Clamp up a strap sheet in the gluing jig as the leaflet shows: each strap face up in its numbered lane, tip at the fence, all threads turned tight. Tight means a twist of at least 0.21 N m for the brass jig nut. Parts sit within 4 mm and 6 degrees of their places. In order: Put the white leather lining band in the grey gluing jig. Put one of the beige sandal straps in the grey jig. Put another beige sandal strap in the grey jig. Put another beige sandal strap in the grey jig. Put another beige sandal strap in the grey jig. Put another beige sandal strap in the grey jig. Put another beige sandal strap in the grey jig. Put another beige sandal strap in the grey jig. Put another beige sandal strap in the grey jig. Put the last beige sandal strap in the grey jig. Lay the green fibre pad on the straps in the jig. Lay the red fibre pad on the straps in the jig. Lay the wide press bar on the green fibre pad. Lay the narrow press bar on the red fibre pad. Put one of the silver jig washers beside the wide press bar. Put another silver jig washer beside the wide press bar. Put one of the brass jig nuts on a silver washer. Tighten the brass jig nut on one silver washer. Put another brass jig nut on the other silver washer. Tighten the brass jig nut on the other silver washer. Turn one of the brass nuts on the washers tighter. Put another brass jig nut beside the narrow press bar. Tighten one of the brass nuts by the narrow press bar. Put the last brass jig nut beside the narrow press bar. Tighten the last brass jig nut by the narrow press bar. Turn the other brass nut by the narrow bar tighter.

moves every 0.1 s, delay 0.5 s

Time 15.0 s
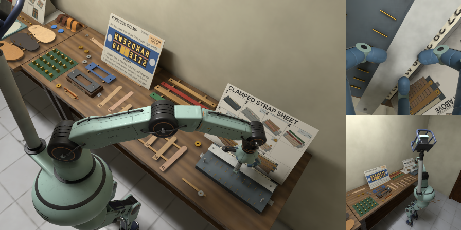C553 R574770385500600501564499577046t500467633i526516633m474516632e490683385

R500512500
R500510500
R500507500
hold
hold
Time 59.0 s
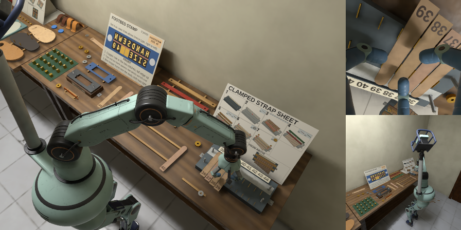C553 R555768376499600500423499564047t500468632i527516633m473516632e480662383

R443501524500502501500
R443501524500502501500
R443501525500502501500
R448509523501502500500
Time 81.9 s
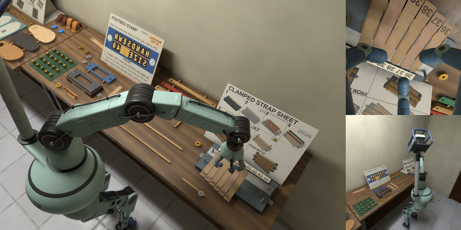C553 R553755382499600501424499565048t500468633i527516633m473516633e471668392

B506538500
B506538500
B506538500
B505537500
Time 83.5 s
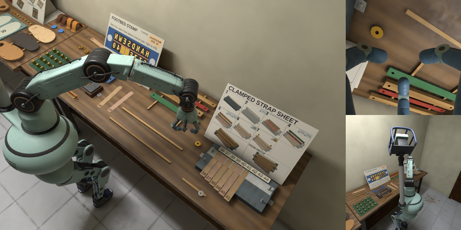C553 R512755427499600501424499565048t500468633i527516633m473516633e430668437

B501505500
hold
hold
hold
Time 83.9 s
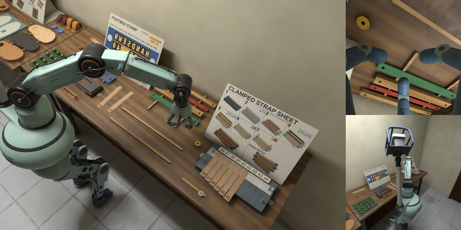C553 R507755433499600501424499565048t500468633i527516633m473516633e425668443

R493500506
R485500514
R474500525
R465501533500501500500
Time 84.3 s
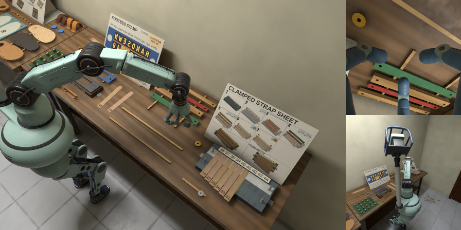C553 R507755434499600501424499565048t500468633i527516633m473516633e424668444

R460500538500503500500
R457500540500506500500
R456501540500508501500
R456501541501510501500
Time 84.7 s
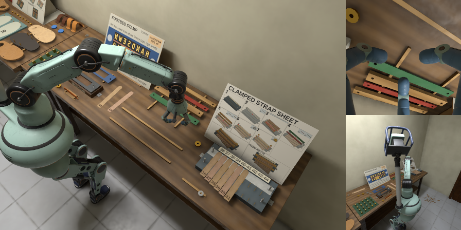C553 R500755440499600501424499565048t500468633i527516633m473516633e420660448

R456501541501512501500
R456500540500513501500
R457500540500513501500
R457501541501514501500
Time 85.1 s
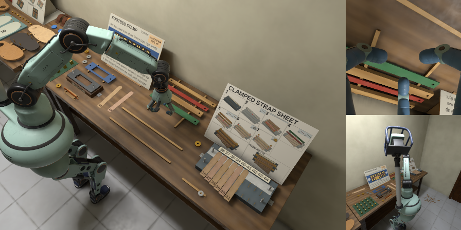C553 R482755457500600501429500571048t500468633i527516633m473516633e408646457

R456501541501514501500
R456501541500513501500
R457501541500513501500
R457501541501514500500
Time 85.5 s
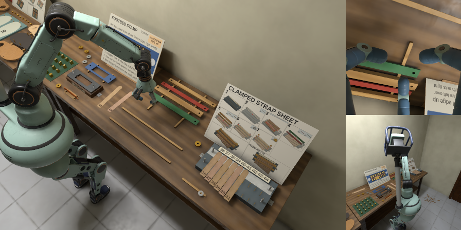C553 R462755474500600501444500583048t500468633i527516633m473516633e395637465

R457501541501514500500
R456500541501514501500
R456500541501513501500
R456501542501514501500
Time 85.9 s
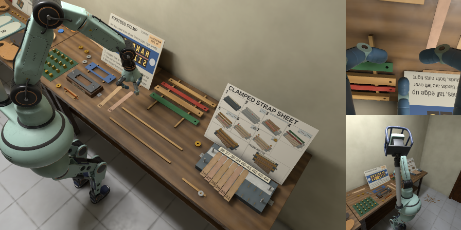C553 R443756493500600500463500593048t500468633i527516633m473516633e384632471

R456501542501514501500
R457501541501513501500
R457501541501513501500
R457501542501514501500
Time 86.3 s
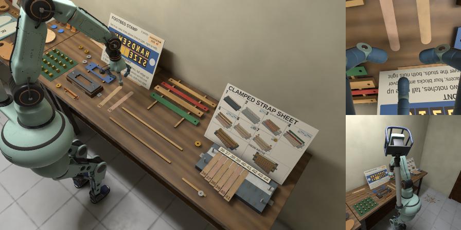C553 R424756510501600500483500599048t500468633i527516633m473516633e375629476

R458500543501514502500
R460500545501514502500
R464501548501514501500
R468502551501513501500
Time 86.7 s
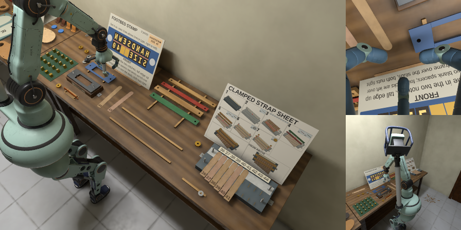C553 R404757528501600500504500600048t500468633i527516633m473516633e368628482

R472502554501513501500
R476502556501514501500
R481502557501514501500
R484502558501514501500
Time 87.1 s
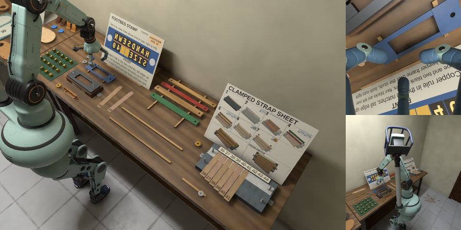C553 R387757547501600500525500597048t500468633i527516633m473516633e364631491

R486502559501514501500
R487502559501513500500
R489503559501512500500
R493504559501512500500
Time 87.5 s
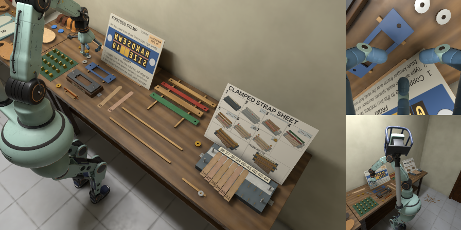C553 R376757571501600500545500590048t500468633i527516633m473516633e361640505

R504506555501510500500
R515509549501508500500
R518523536501506500500
R515539522501503500500
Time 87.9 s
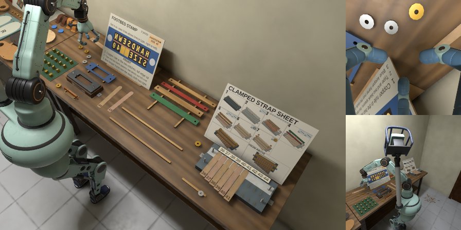C553 R370758597500600500561500579048t500468633i527516633m473516633e359655520

R510539511501501500500
R505529503
R501515500
R500505500
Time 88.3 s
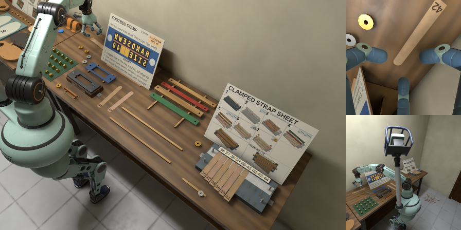C553 R373764617500600499571500570048t500468633i527516633m473516633e359681534

hold
R501500500
hold
hold
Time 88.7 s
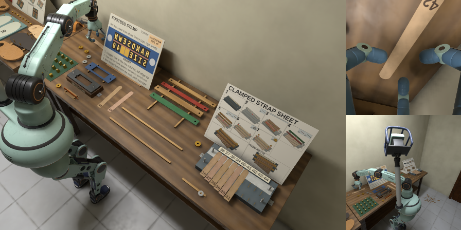C553 R376776620500600500572500569048t500468633i527516633m473516633e361692537

R501507501
R501515502
R501519502
R501519501
R501515500
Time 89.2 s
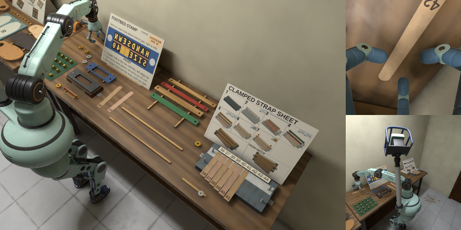C553 R376776620500600500572500569048t500468633i527516633m473516633e361692537

R501509501
R500504500
R500502500
hold
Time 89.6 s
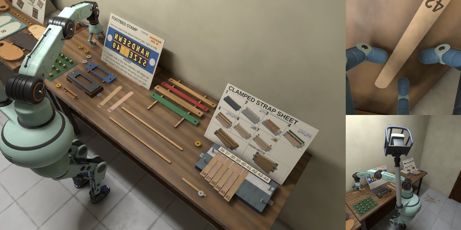C553 R376784621500600500572500569048t500468633i527516633m473516633e361698538

hold
Rt500505500i495497500m505497500
Rt500503500i497498500m503498500
Rt500502499i497498498m503498498
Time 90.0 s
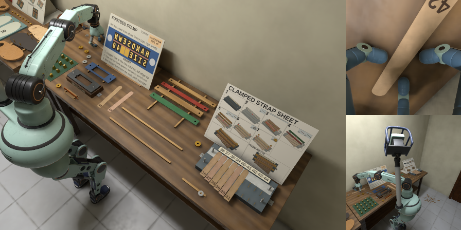C553 R376786621500600500572500569047t500468633i527516632m473516633e361700538

Rt500503499i496497498m504497498
hold
Rm503498500
Rt500502500i498499500m502499500
Rm502499500
